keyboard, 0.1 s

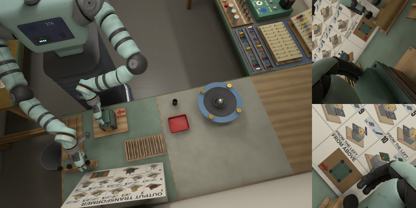R -415 984 94, 0 100 0, 19 0 -98, 33, tips 13 16 104, 20 62 105, 5 62 105. L -344 982 326, 20 98 4, -21 1 98, 65, tips 12 -1 105, 19 -78 106, 3 -78 105. Base. Camera 1097, -6 93 37, 100 7 0

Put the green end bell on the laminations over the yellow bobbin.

L> x15 thumb 0 3 0 index 0 -1 0
